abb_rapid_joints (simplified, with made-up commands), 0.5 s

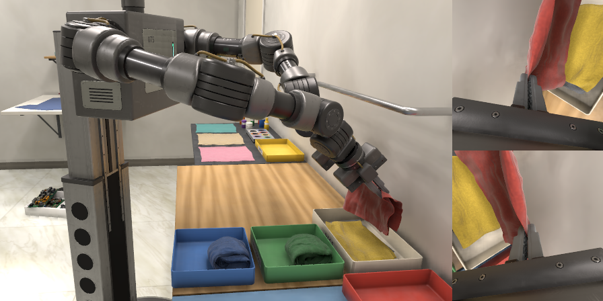R joints 80 20 -100 71 -30 -18 16, 752 -88 188, 62 36 -70, 64 28 71, 4. L joints 91 -9 -121 65 -65 -32 100, 697 37 188, 68 21 -70, -64 -28 -71, 3. Torso joints 815. Base. Camera 631 -1024 537, -27 92 -28, 96 29 1
T_ROB_R: MoveAbsJ [80.1,20.2,-99.6,70.5,-30.0,-17.6,15.7], v10, fine, tool0;
T_ROB_R: g_MoveTo 3.7;
T_ROB_L: MoveAbsJ [90.8,-9.5,-121.2,64.9,-65.4,-32.0,99.8], v10, fine, tool0;
T_ROB_L: g_MoveTo 3.2;
Set_torso [815.0];
Set_base [0.0,0.0,0.0];

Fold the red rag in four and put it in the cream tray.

T_ROB_R: MoveAbsJ [72.3,16.4,-101.9,59.1,-9.8,-15.0,5.6], v150, fine, tool0;
T_ROB_R: g_MoveTo 2.7;
T_ROB_L: MoveAbsJ [81.9,-10.3,-123.1,53.9,-56.0,-45.5,89.4], v150, fine, tool0;
T_ROB_L: g_MoveTo 0.0;
